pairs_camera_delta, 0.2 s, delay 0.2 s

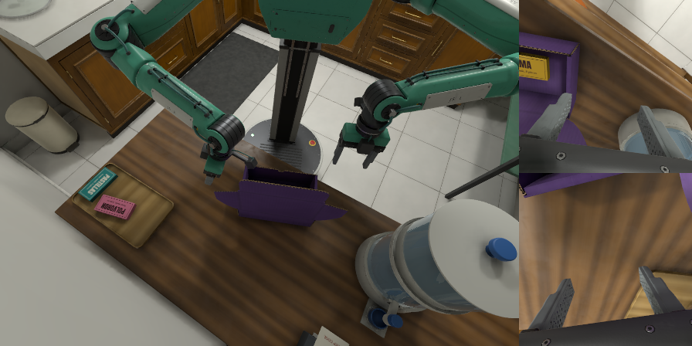R -146 -12 751, -32 39 86, -18 87 -46, 77. L 267 -33 706, -6 63 78, 99 15 -4, 78. Base. Camera 806, 3 -46 -89

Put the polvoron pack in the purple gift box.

R: position x=-101 y=+2 z=-7 rotation rx=+0.2 ry=+0.4 rz=+1.5 | L: position x=+0 y=+0 z=+0 | base forward=+0 left=+0 turn_left=+0.0
